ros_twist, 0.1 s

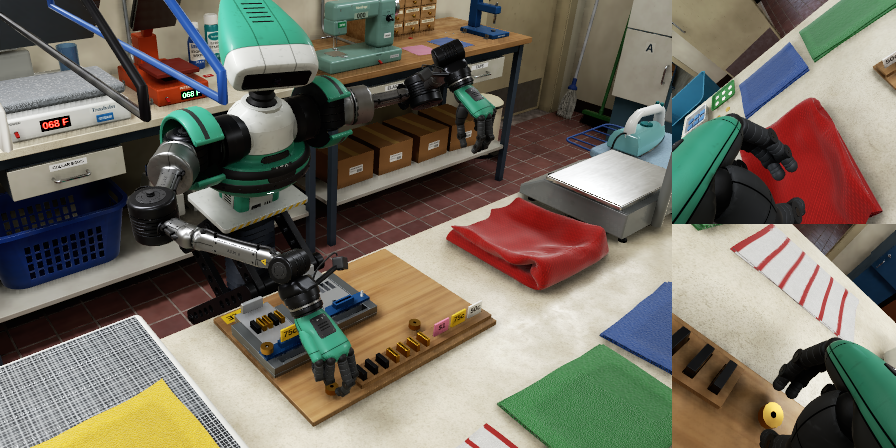R 692 -321 46, -1 1 -100, 100 -4 -1, 38, tips 15 20 124, 24 73 125, 6 74 125, -10 40 66, -21 39 60. L 482 304 264, 1 0 -100, -100 0 -1, 24, tips 15 -28 124, 24 -66 125, 7 -66 125, -10 -40 66, -22 -39 60. Base. Camera 1347 -924 870, -64 59 -49, 67 74 2

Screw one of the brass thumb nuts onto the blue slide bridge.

right_twist: {linear: {x: 0.002, y: 0.001, z: -0.038}, angular: {x: 0.00, y: 0.00, z: 0.00}}
right_gripper: {position: 0.030}
right_thumb: {thumb_x: 0.000, thumb_y: 0.000, thumb_z: 0.000}
right_index: {index_x: 0.000, index_y: 0.000, index_z: 0.000}
right_middle: {middle_x: 0.000, middle_y: 0.000, middle_z: 0.000}
right_ring: {ring_x: 0.000, ring_y: 0.000, ring_z: 0.000}
right_little: {little_x: 0.000, little_y: 0.000, little_z: 0.000}
left_twist: {linear: {x: 0.000, y: 0.000, z: 0.000}, angular: {x: 0.00, y: 0.00, z: 0.00}}
left_gripper: {position: 0.024}
left_thumb: {thumb_x: 0.000, thumb_y: 0.000, thumb_z: 0.000}
left_index: {index_x: 0.000, index_y: 0.000, index_z: 0.000}
left_middle: {middle_x: 0.000, middle_y: 0.000, middle_z: 0.000}
left_ring: {ring_x: 0.000, ring_y: 0.000, ring_z: 0.000}
left_little: {little_x: 0.000, little_y: 0.000, little_z: 0.000}
cmd_vel: {linear: {x: 0.000, y: 0.000}, angular: {z: 0.00}}
